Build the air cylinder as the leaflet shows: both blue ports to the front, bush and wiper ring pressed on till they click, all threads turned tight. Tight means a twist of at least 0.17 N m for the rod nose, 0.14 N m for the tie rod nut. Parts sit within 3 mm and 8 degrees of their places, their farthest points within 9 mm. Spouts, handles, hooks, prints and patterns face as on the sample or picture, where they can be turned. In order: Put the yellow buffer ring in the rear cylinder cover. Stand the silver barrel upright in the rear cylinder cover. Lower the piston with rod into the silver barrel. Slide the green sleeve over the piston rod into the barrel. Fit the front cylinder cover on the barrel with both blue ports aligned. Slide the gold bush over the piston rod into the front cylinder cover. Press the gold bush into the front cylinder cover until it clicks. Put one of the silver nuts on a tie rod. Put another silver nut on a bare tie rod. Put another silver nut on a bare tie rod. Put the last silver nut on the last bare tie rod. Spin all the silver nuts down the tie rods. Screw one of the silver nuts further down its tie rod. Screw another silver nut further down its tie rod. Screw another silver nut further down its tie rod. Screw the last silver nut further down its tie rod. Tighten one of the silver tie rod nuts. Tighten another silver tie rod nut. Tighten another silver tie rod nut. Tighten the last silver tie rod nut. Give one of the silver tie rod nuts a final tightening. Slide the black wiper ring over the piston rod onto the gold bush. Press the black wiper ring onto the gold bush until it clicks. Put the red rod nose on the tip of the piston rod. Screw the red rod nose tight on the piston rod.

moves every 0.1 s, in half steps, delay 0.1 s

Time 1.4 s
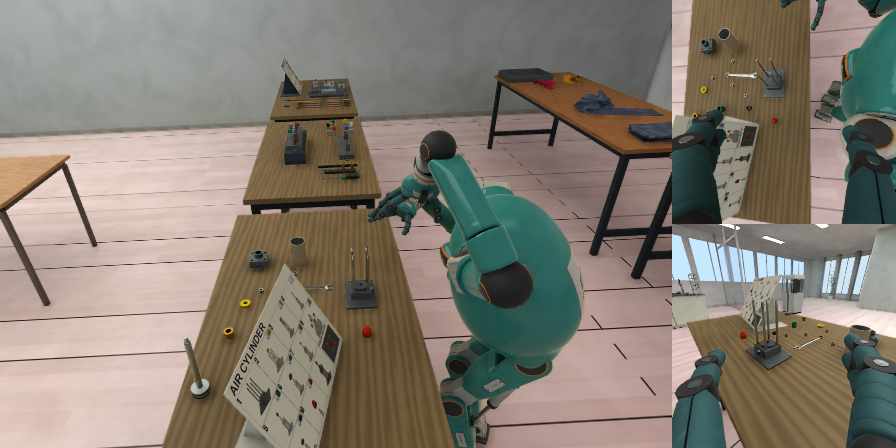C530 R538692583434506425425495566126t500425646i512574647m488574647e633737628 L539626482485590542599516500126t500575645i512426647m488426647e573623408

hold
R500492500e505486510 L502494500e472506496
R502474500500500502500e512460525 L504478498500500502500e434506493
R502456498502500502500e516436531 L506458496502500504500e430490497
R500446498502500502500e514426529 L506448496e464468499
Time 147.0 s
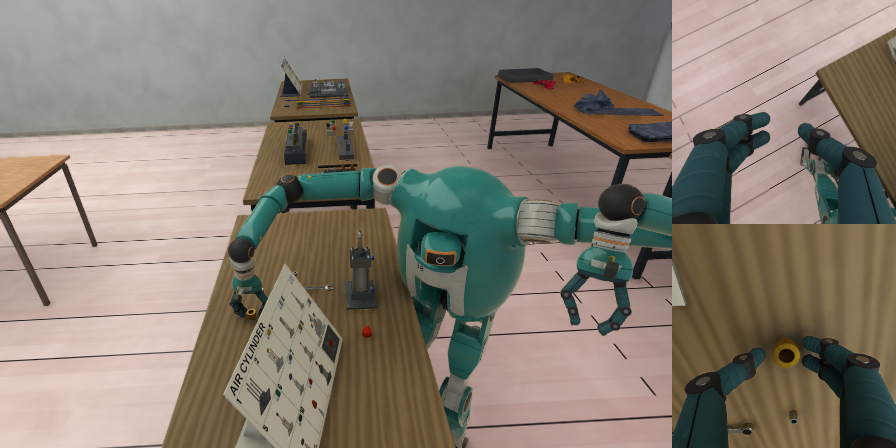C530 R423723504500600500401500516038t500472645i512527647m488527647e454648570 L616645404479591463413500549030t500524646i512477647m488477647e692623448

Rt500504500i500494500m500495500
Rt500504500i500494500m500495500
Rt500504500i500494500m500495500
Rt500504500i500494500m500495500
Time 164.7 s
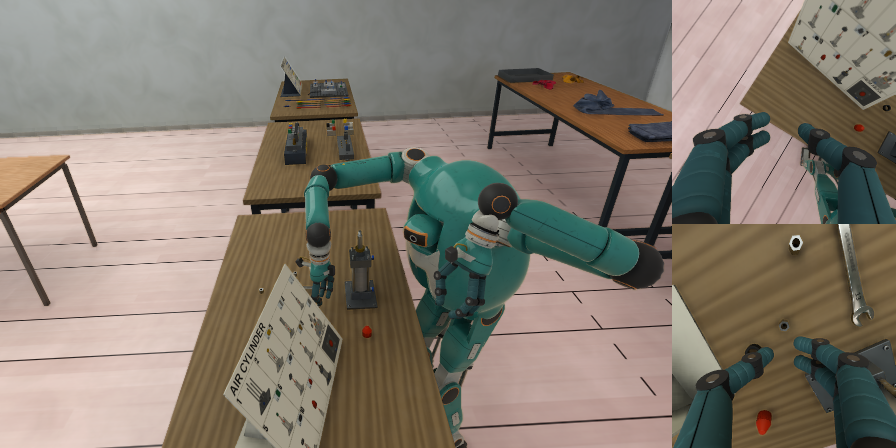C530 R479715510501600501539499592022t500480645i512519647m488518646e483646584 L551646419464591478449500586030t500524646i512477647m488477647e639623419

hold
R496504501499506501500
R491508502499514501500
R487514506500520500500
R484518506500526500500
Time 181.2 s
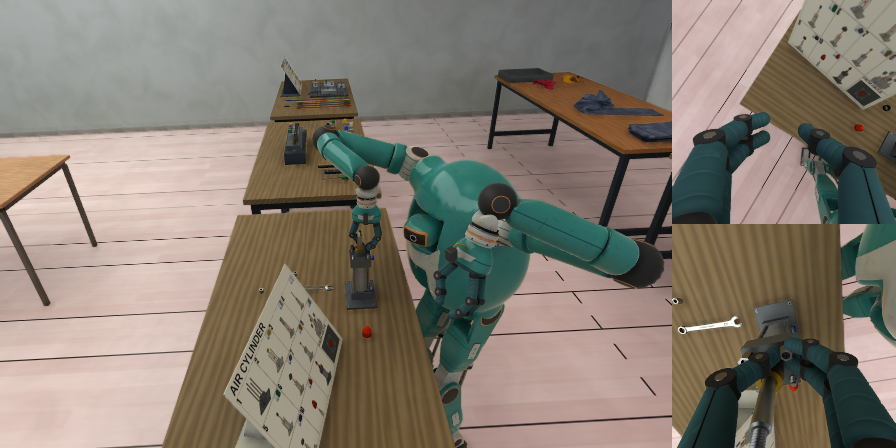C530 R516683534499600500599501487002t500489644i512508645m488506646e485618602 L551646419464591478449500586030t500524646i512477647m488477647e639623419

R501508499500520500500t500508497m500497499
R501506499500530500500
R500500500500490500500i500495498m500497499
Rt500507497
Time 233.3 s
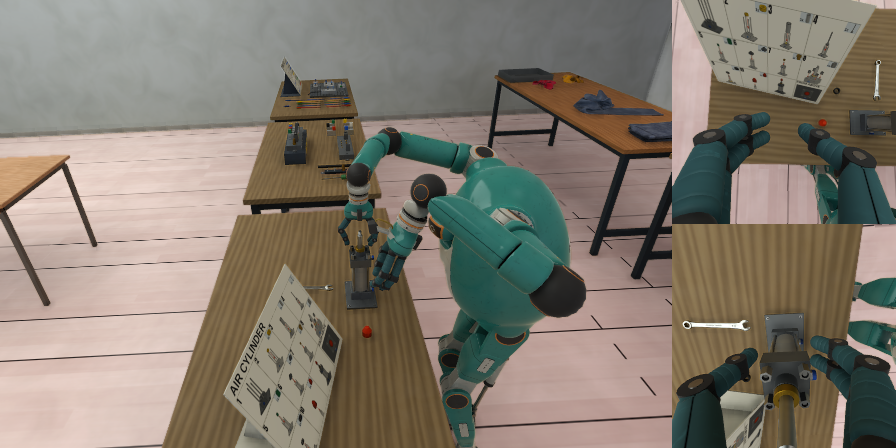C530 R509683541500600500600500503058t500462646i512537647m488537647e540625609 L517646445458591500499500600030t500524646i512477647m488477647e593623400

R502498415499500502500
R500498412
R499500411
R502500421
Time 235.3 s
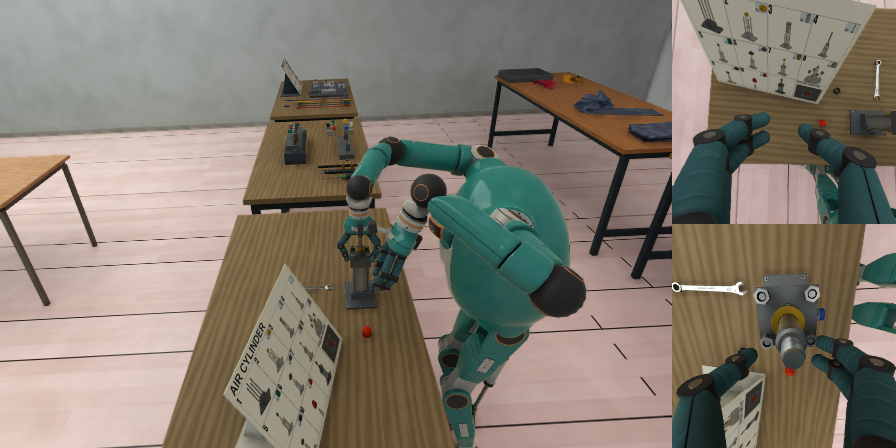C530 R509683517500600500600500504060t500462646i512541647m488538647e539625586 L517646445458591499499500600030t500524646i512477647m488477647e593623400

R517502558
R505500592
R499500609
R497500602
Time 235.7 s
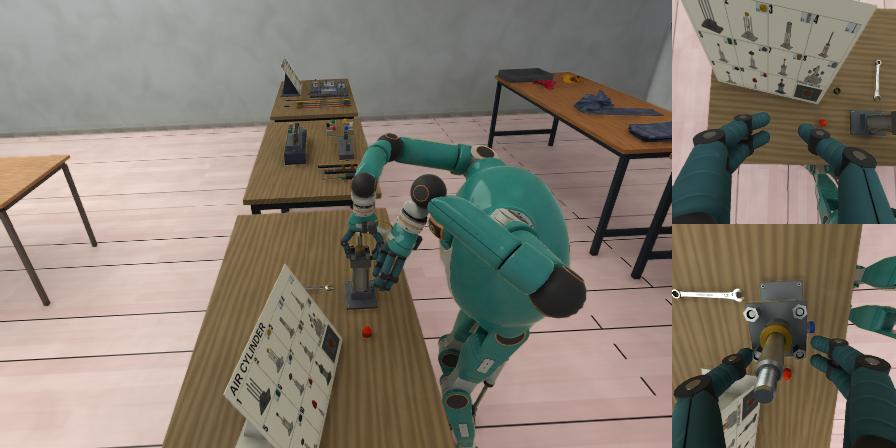C530 R512683526499600500600501504061t500459646i512537647m488537647e538624597 L517646444458591500499500600030t500524646i512477647m488477647e593623400

R484500570
R475498528
R481498475
R494500433
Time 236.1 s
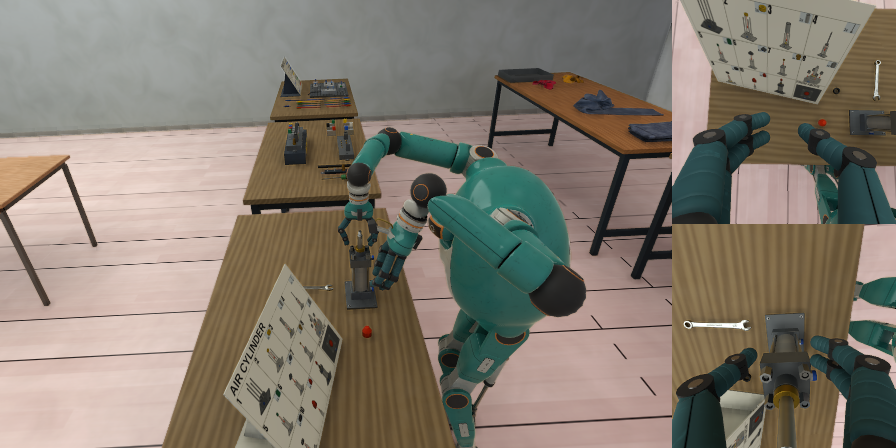C530 R508683541500600500600500503058t500462646i512537647m488537647e539625607 L517645445458591500499500600030t500524646i512477647m488477647e593623400

R502500415
R500498412
R501498410
R503500417
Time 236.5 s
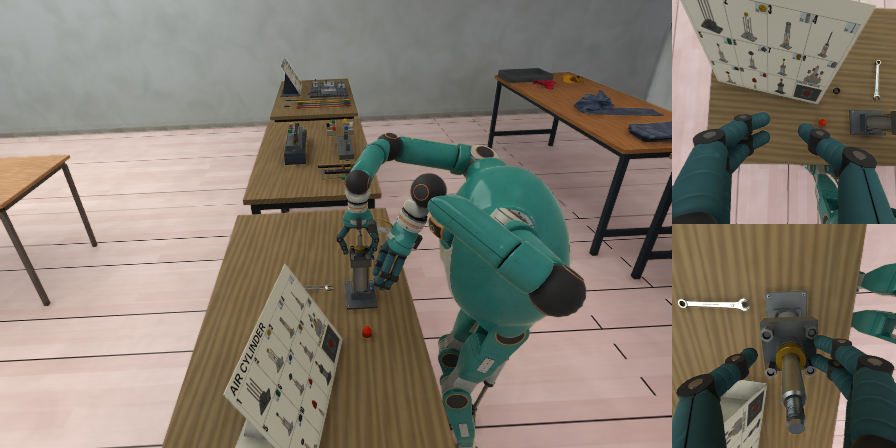C530 R509683526501600501600499504062t500462646i512539647m488542647e538625595 L517645445458591499499500600030t500524646i512477647m488477647e593623400

R514502456
R523502505
R517500558
R504500594
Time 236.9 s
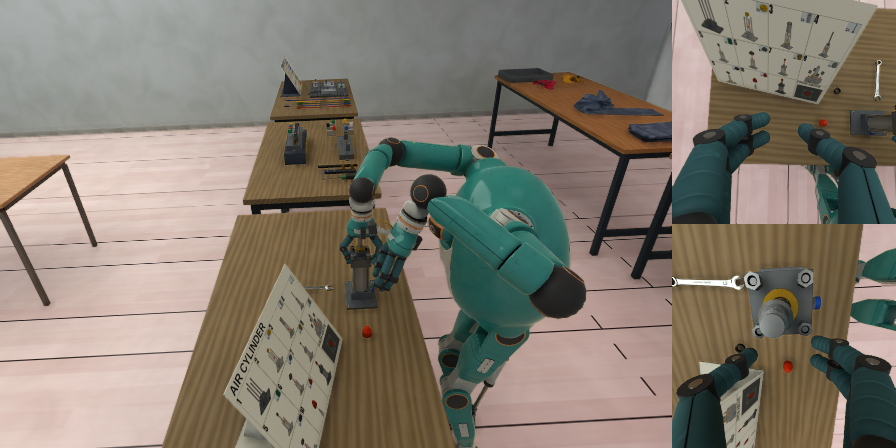C530 R512683518500600500600500504058t500462646i512537647m488537647e538625591 L517646444458591500499500600030t500524646i512477647m488477647e593623400

R499502609
R500502601
R499500563
R501500523
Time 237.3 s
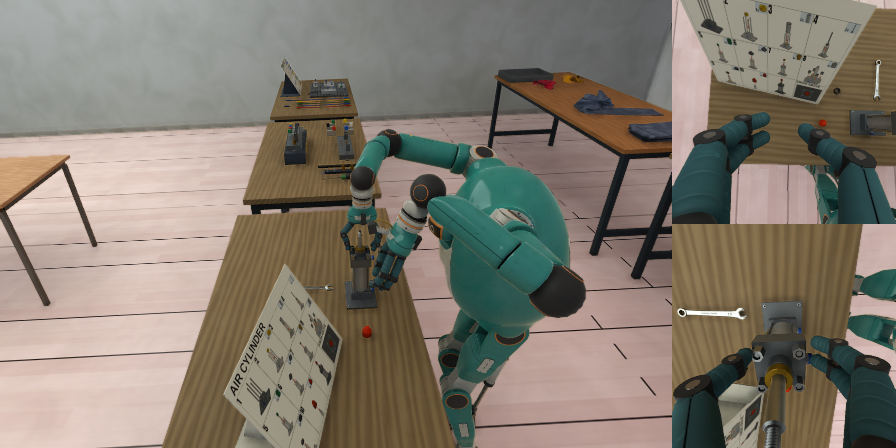C530 R512683537499600500600501504062t500459646i512537647m488537647e539624607 L517646444458591500499500600030t500524646i512477647m488477647e593623400

hold
hold
hold
hold
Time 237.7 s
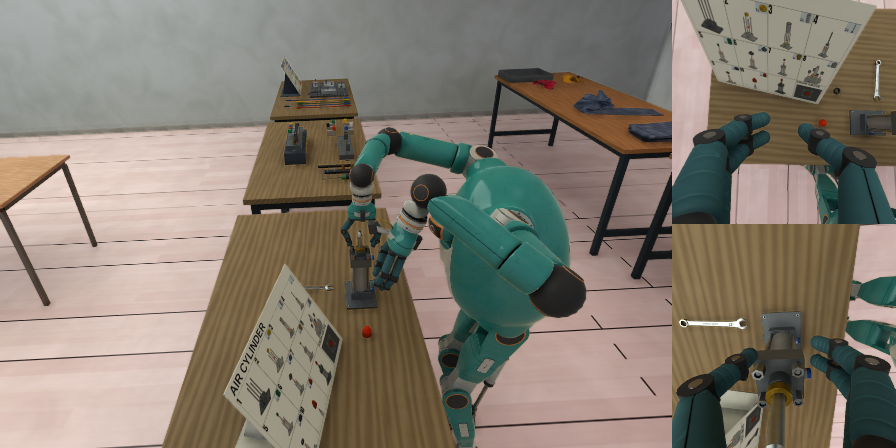C530 R512683540500600500600500504058t500462646i512537647m488537647e540625610 L517646444458591500499500600030t500524646i512477647m488477647e593623400

R485498508
R470498507
R479500474501500498500
R495500436
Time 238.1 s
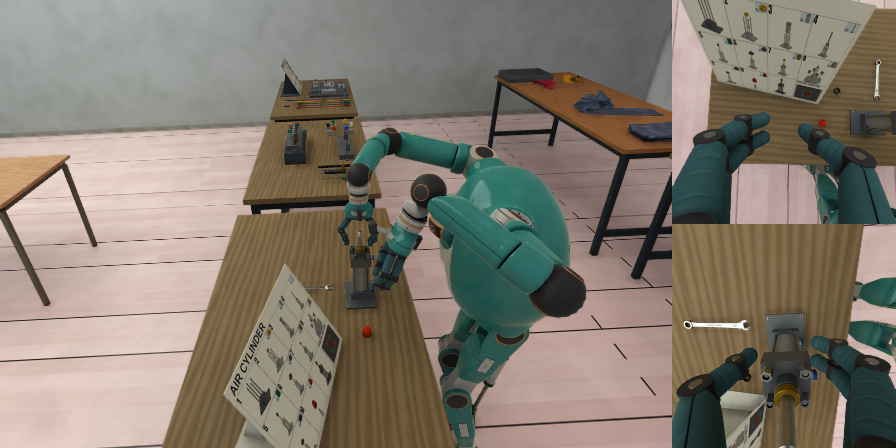C530 R508683541500600500600500503058t500462646i512537647m488537647e539625607 L517646445458591500499500600030t500524646i512477647m488477647e593623400

R502498415
R500498412m500494500
R501500410m500498500
R503500419
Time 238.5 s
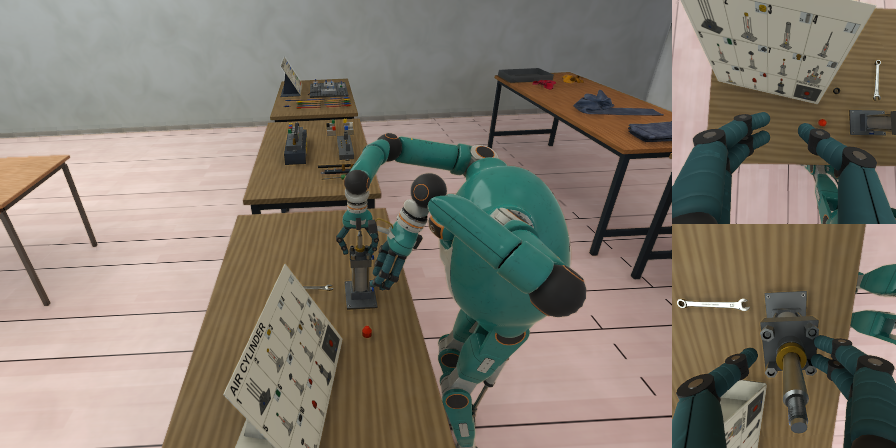C530 R509683526501600501600499504062t500462646i512539647m488542647e538625594 L517645445458591499499500600030t500524646i512477647m488477647e593623400

R516500455
R526502504i500495500
R518502556
R504500594
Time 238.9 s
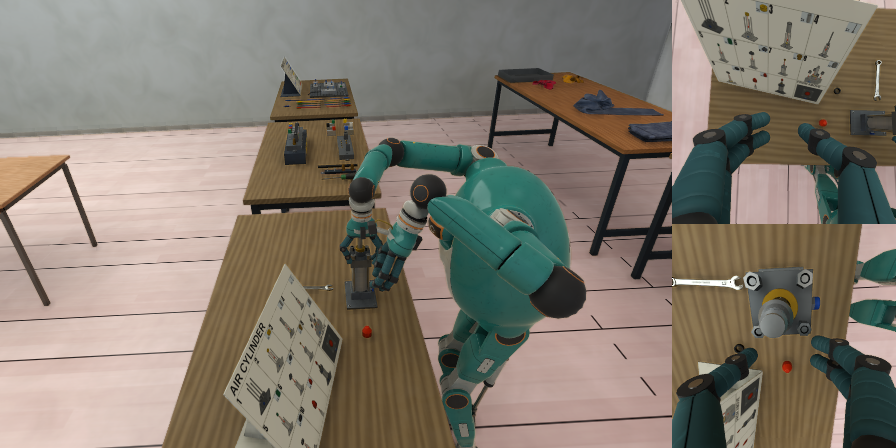C530 R512683516501600501600499504059t500462646i512537647m488537647e539625587 L517646444458591500499500600030t500524646i512477647m488477647e593623400

R497500608i500501500
R497500602i500501500
R484498570
R473498531
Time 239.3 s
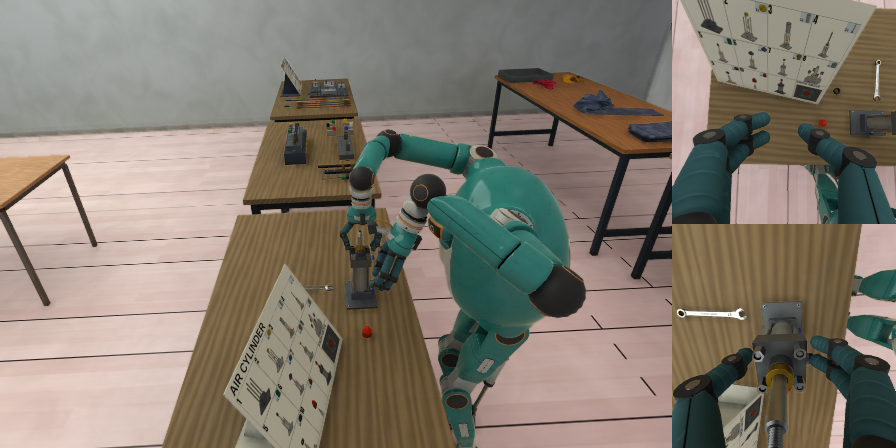C530 R511683539500600500600500504060t500460646i512537647m488537647e540625609 L517646445458591500499500600030t500524646i512477647m488477647e593623400

R480500477
R494502433
R502500415
R500498414
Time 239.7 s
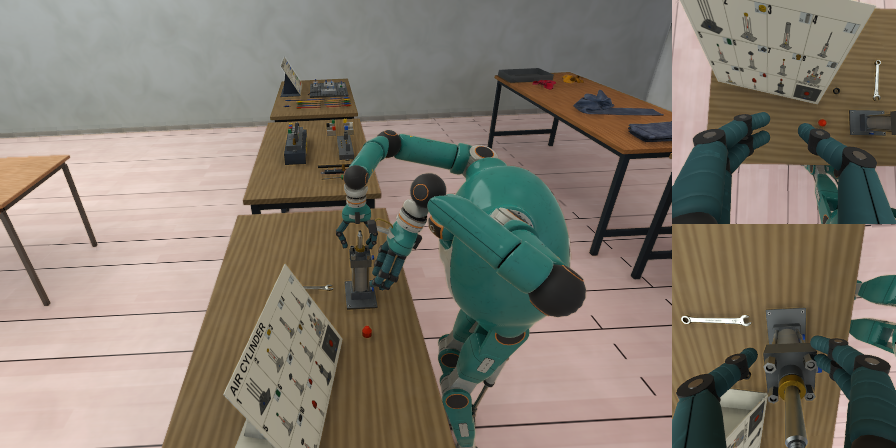C530 R509683535501600500600499504061t500462646i512537647m488542647e539625603 L517645445458591499499500600030t500524646i512477647m488477647e593623400

R500498412i500494500
R503500419i500497500
R516500457
R525502506499500502500i500495499
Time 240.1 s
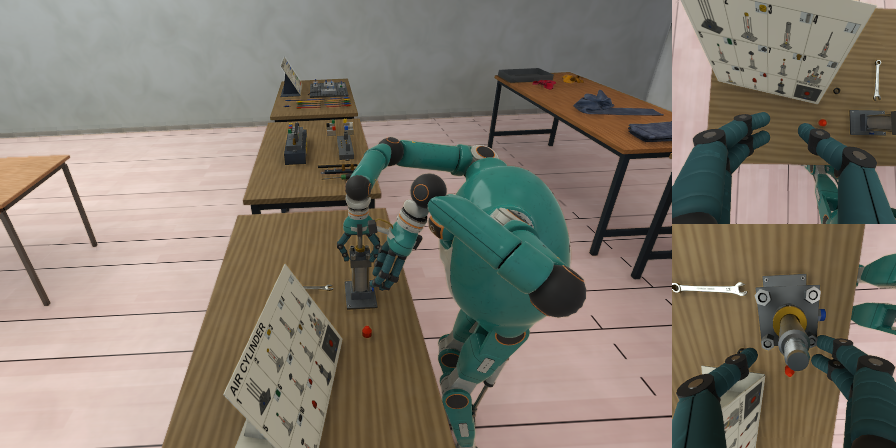C530 R509683517501600500600499504061t500462646i512541647m488538647e539626585 L517645445458591499499500600030t500524646i512477647m488477647e593623400

R518502556
R505500592
R497500608
R500502601
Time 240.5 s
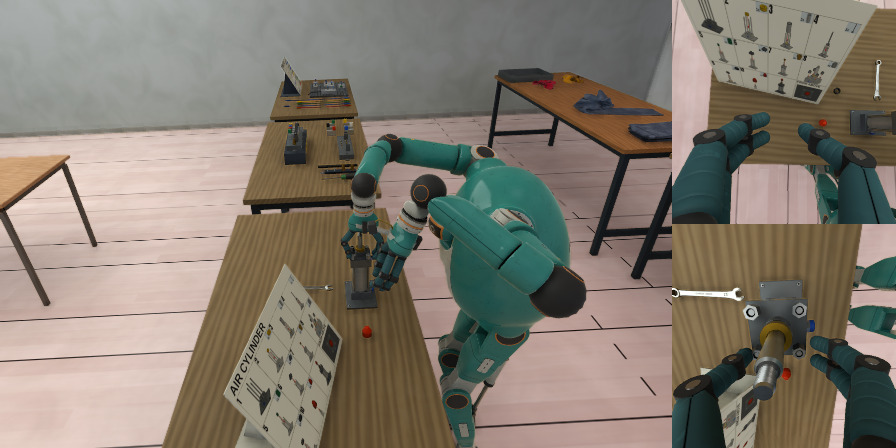C530 R512683526500600500600500504061t500459646i512536646m488537647e538625596 L517646444458591500499500600030t500524646i512477647m488477647e593623400

R501500563
R502500521
Ri500501500
hold
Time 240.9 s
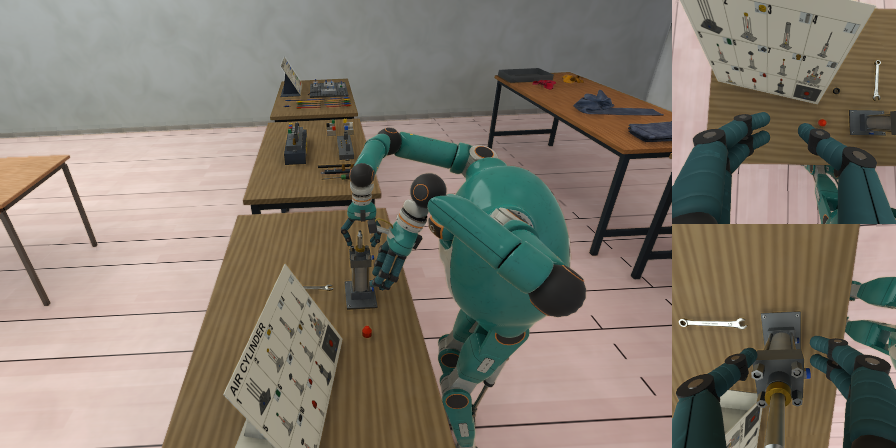C530 R512683540500600500600500504058t500461646i512536646m488537647e540625610 L517645445458591500499500600030t500524646i512477647m488477647e593623400

hold
hold
R495482494500480500500
R489464488500456500500
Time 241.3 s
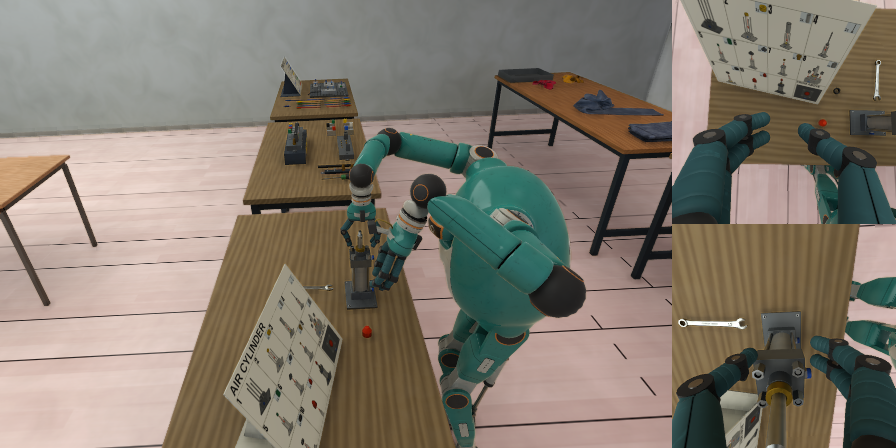C530 R512683540500600500600500504058t500462646i512537646m488537647e540625609 L517646445458591500499500600030t500524646i512477647m488477647e593623400

R491468482500438500500
R495482475501428498500
R498492468501420498500
R499496464500412500500
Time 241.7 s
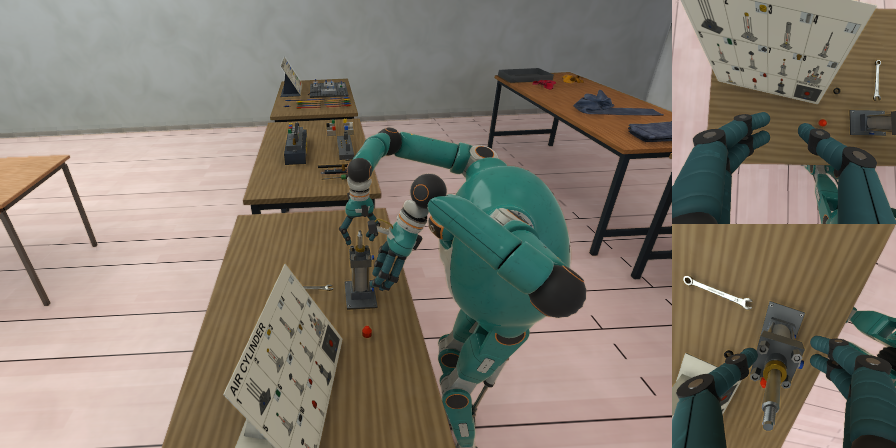C530 R510677536500600500589500545058t500462646i512537646m488537647e539624605 L517646445458591500499500600030t500524646i512477647m488477647e593623400

R501498469500408500500
R501500477500406500500
R500500485500408500500
R501500492500408500500
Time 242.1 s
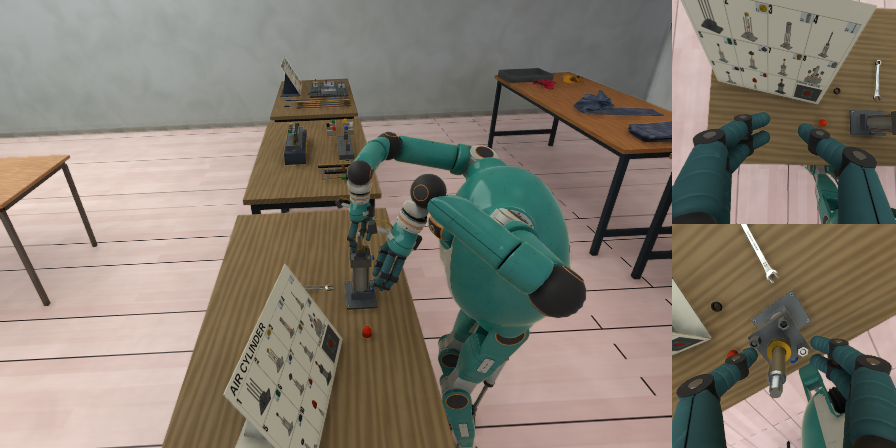C530 R510677530500600500541500591058t500462646i512537646m488537647e538625599 L517646444458591500499500600030t500524646i512477647m488477647e593623400

R500500494501408498500
R501500492503406499500
R500500487500406500500
R500500485500408500500
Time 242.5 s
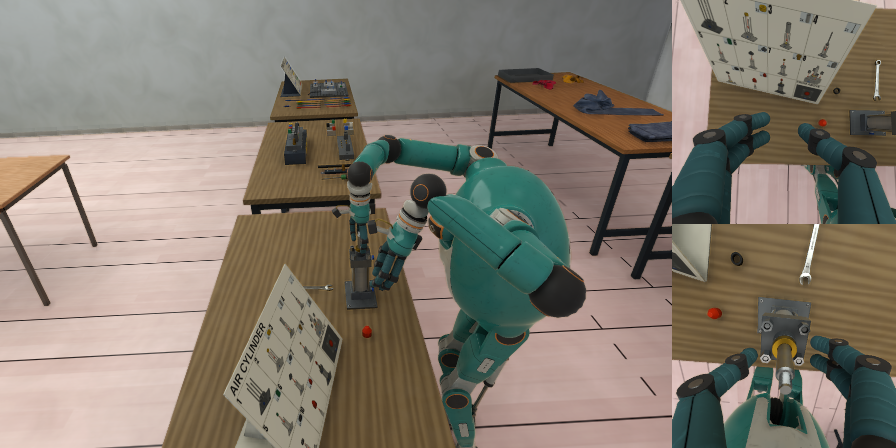C530 R511677528500600500472500596058t500462646i512537646m488537647e538627597 L517646445458591500499500600030t500524646i512477647m488477647e593623400

R501502477500408500500
R500502466501408498500
R501504463503408499500
R502510461502410501500
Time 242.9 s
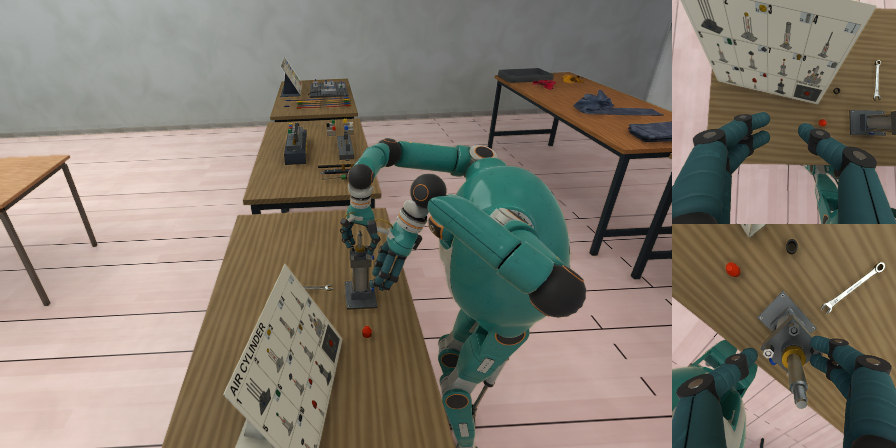C530 R511677522501600500413501549058t500462646i512537646m488537647e538629590 L517646445458591500499500600030t500524646i512477647m488477647e593623400

R502526461500424500500
R501536463500440500500
R501526477500466500500
hold
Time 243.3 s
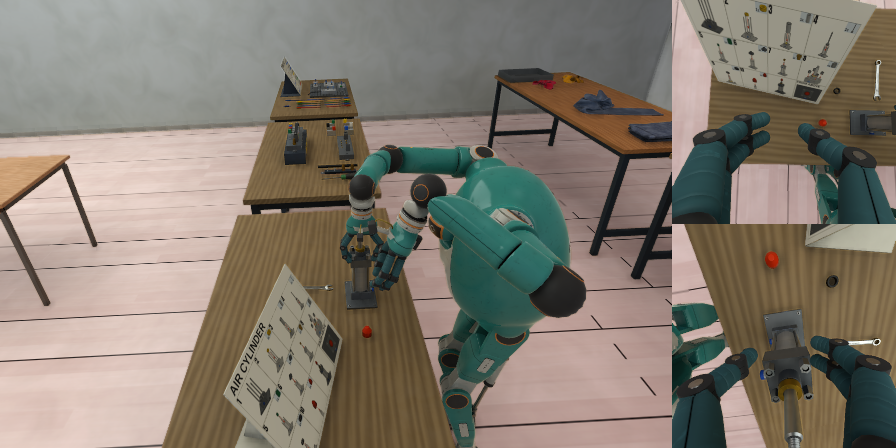C530 R511682514500600500400500502058t500462646i512537646m488537647e538632584 L517646445458591500499500600030t500524646i512477647m488477647e593623400

hold
R499500502
hold
R507502504
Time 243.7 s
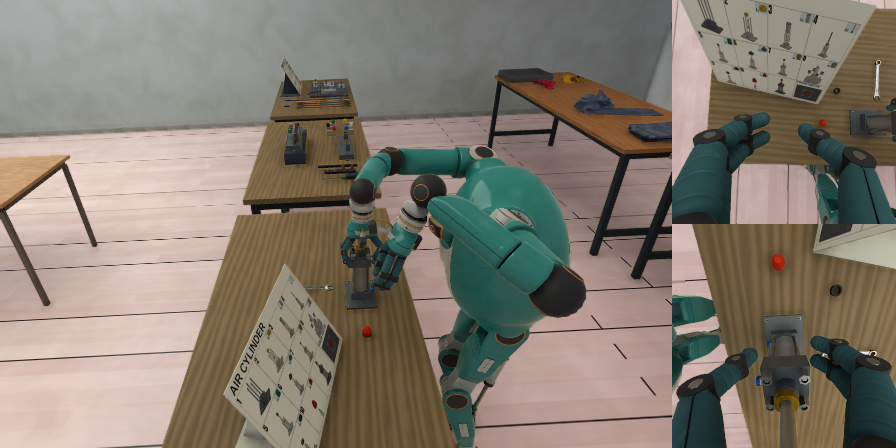C530 R511683513500600500400500497058t500462646i512537646m488537647e538632583 L517645445458591500499500600030t500524646i512477647m488477647e593623400

R512502514
R508500542
R501500570
R498500585
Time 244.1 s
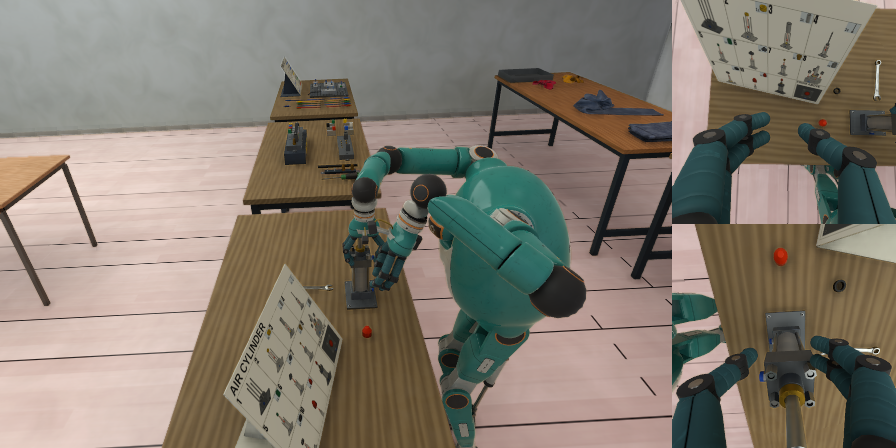C530 R513683519499600499400499496060t500462646i512537646m488541647e537633592 L517646444458591500499500600030t500524646i512477647m488477647e593623400

R499502588499500497500m500495499
R502500587i500495500
R500500580
R493502542
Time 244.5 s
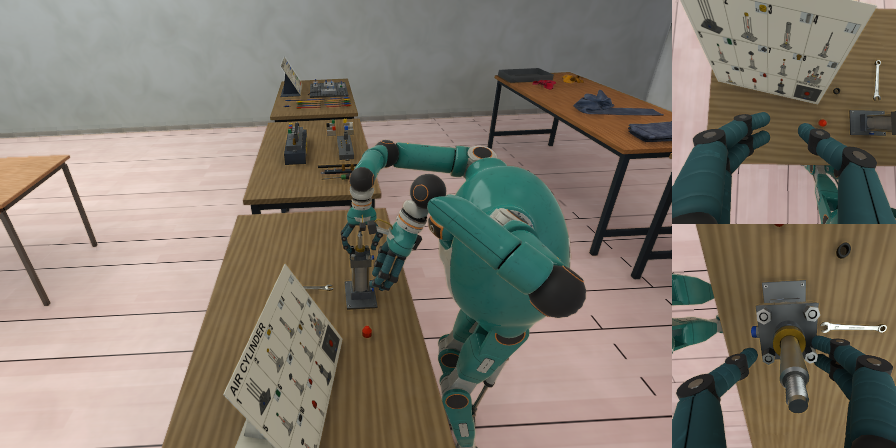C530 R512683536500600499400500496061t500462646i512540647m488539646e538634606 L517646445458591500499500600030t500524646i512477647m488477647e593623400

R489502494i500495500
R491502443i500498500
R498500407502500501500
R502498394m500500501
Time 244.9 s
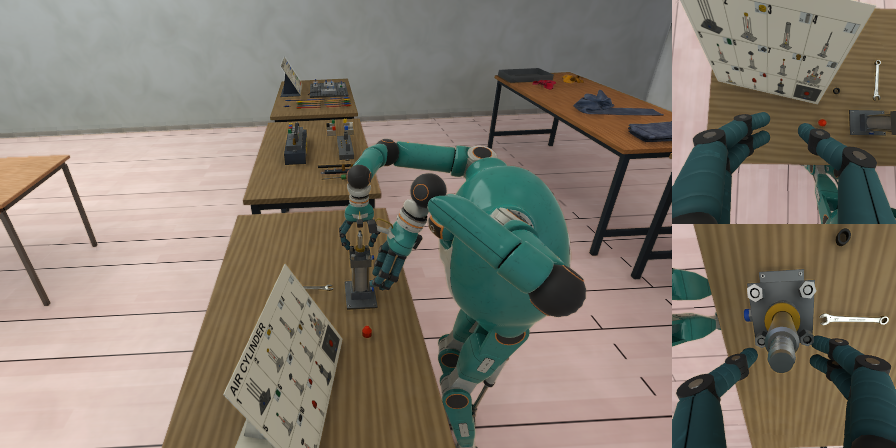C530 R510684536501600499400501497058t500462646i512537647m488537646e538634605 L517645445458591500499500600030t500524646i512477647m488477647e593623400

R504498401
R511498432
R515498473
R509498524
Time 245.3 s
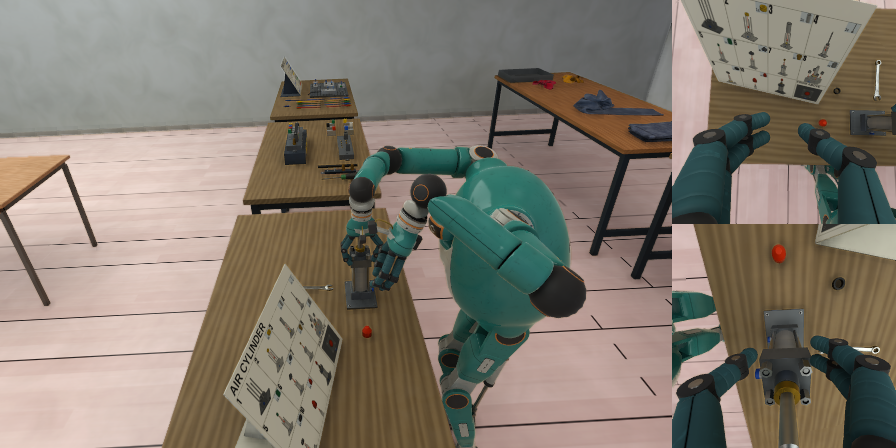C530 R512683516501600500400501497058t500462646i512537647m488537647e537633586 L517646444458591500499500600030t500524646i512477647m488477647e593623400

R500500565
R496502585
R499502590m500494499
R501500589m500498500
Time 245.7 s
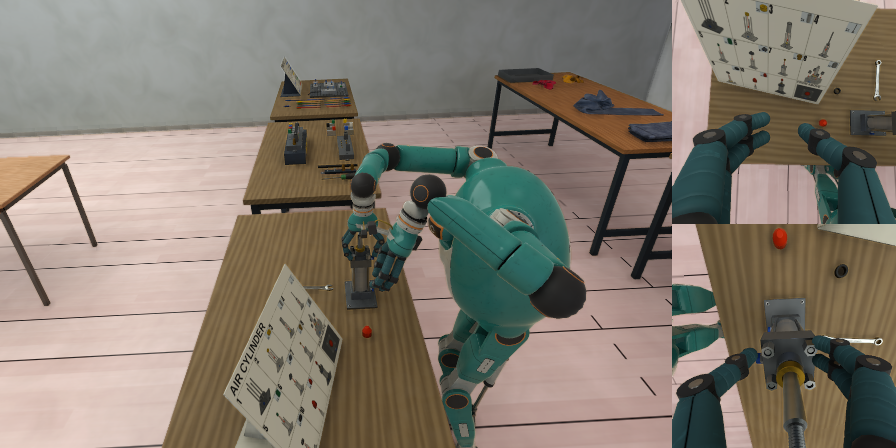C530 R512683526500600499400500496062t500462646i512542647m488539647e537633597 L517646444458591500499500600030t500524646i512477647m488477647e593623400

R499500582m500495499
R493502542
R489502496m500499500
R490502444
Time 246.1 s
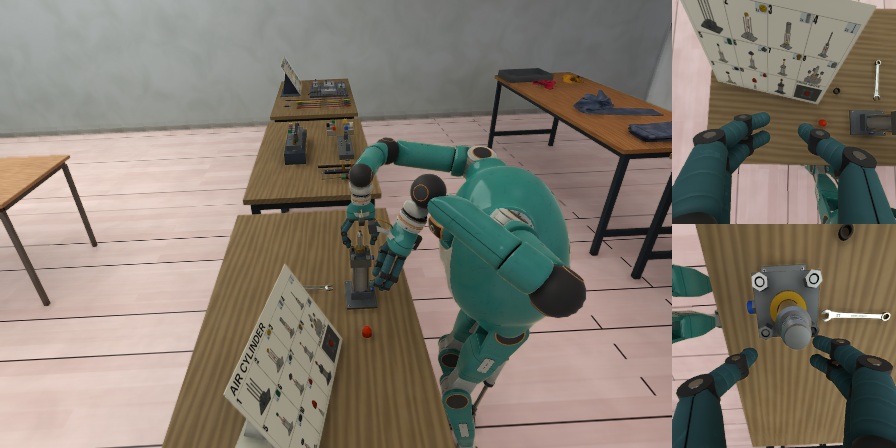C530 R511683541500600499400500496059t500462646i512538647m488537647e538634611 L517645445458591500499500600030t500524646i512477647m488477647e593623400

R497500409
R504498394
R505498399
R509500432
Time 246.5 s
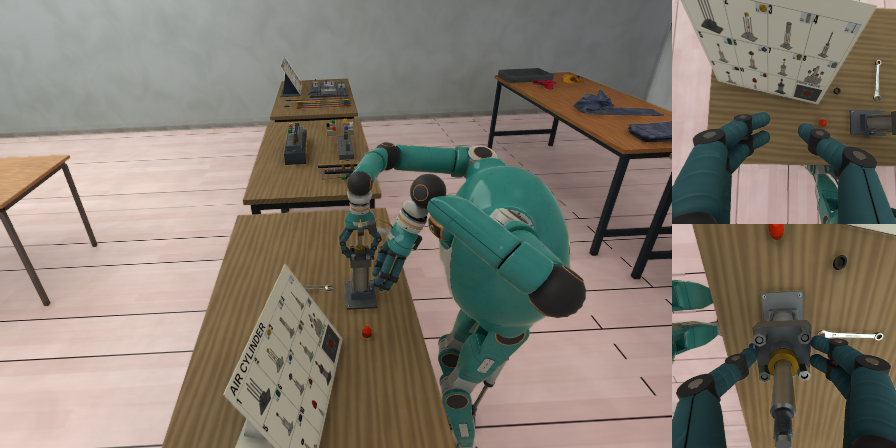C530 R511683522501600500400501496058t500462646i512537647m488537647e537633588 L517646444458591500499500600030t500524646i512477647m488477647e593623400

R515498473
R509498524
R500498565
R498502585
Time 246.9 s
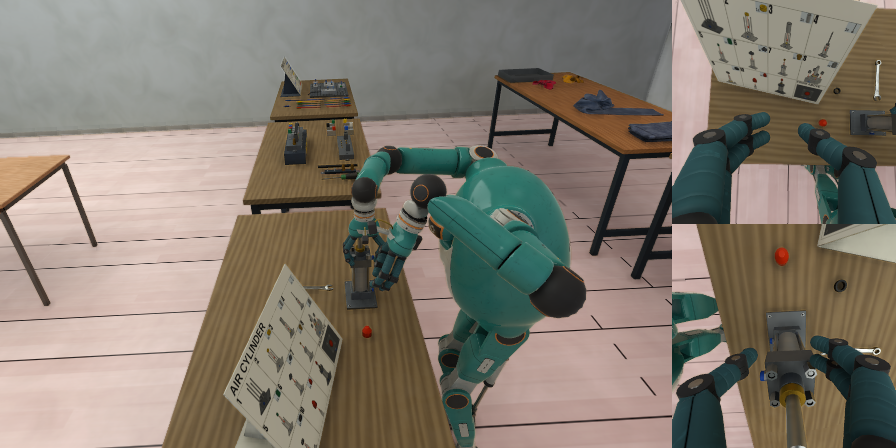C530 R513683518500600499400500496060t500462646i512537647m488541647e537633592 L517646444458591500499500600030t500524646i512477647m488477647e593623400

R500502592m500494499
R500502592
R500500580
R492502544
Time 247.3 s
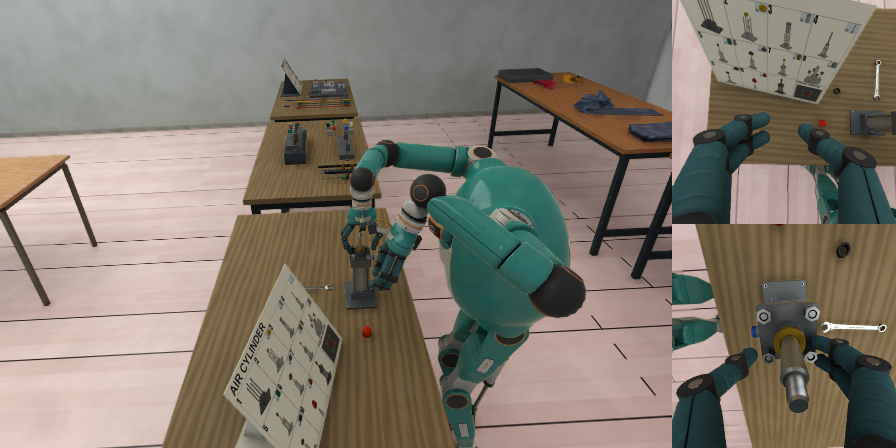C530 R512683535500600499400500496061t500462646i512539647m488539647e538633606 L517646445458591500499500600030t500524646i512477647m488477647e593623400

R489502496m500499500
R490502444
R497500409
R503498392
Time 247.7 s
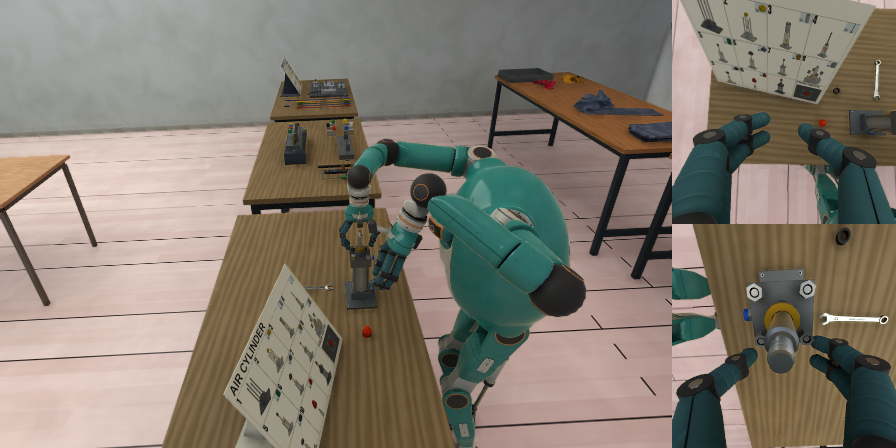C530 R510684533500600500400500497058t500462646i512537647m488536646e537634600 L517646445458591500499500600030t500524646i512477647m488477647e593623400

R504498401m500501500
R502500440
R500500479
R500500500
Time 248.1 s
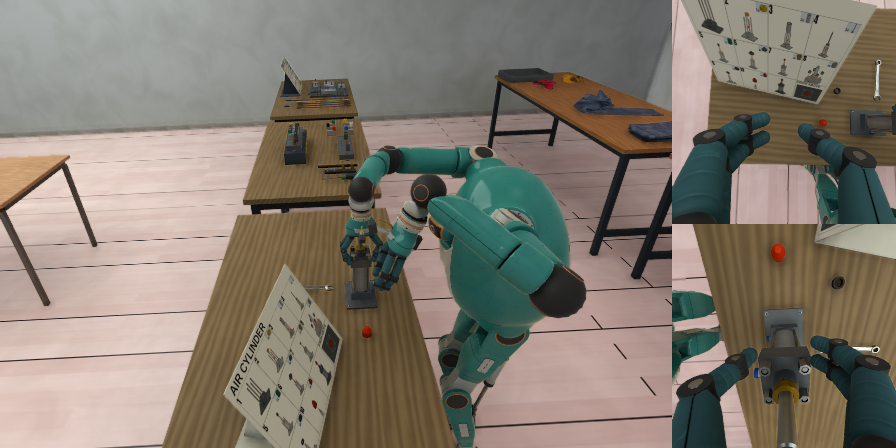C530 R511683517501600500400501497058t500462646i512537647m488537646e537633586 L517646444458591500499500600030t500524646i512477647m488477647e593623400

hold
R501500498
R507498490
R513498492499500502500
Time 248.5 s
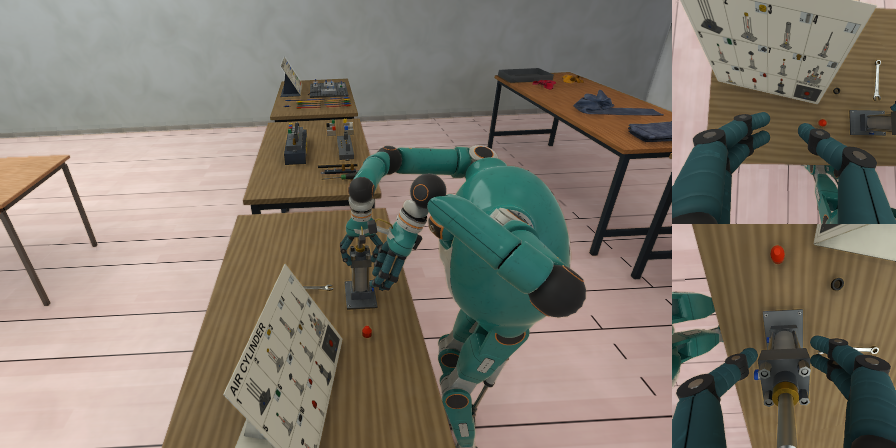C530 R511683517500600500400500497058t500462646i512537647m488537646e537633586 L517646445458591500499500600030t500524646i512477647m488477647e593623400

R511498526
R502500566
R498500585m500499500
R499502588m500494500
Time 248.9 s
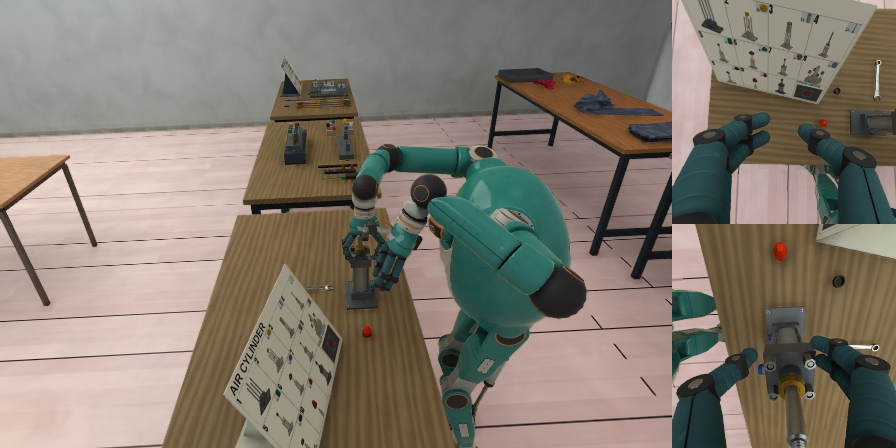C530 R512683521499600500400499496061t500462646i512537647m488542647e537633593 L517646444458591500499500600030t500524646i512477647m488477647e593623400

R499502588501500498500
R498500579
R492500544
R489502494m500499500
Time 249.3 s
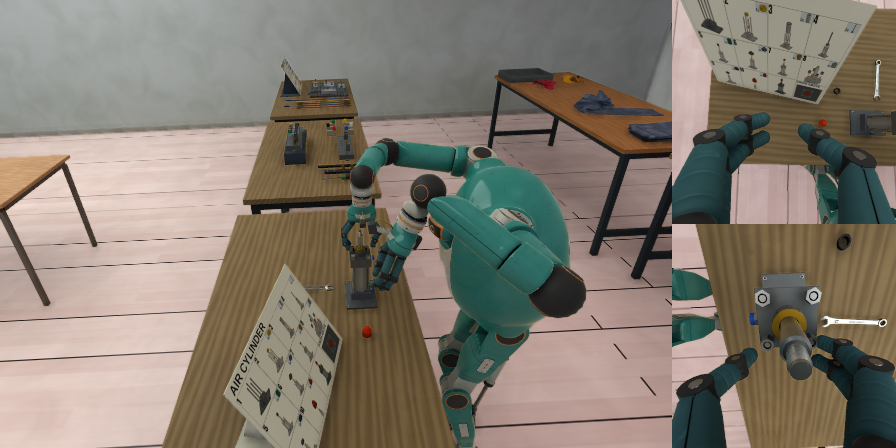C530 R512683540499600499400499496060t500462646i512541647m488537647e538634610 L517646444458591500499500600030t500524646i512477647m488477647e593623400

R491502443
R498500407
R502498394
R506498401
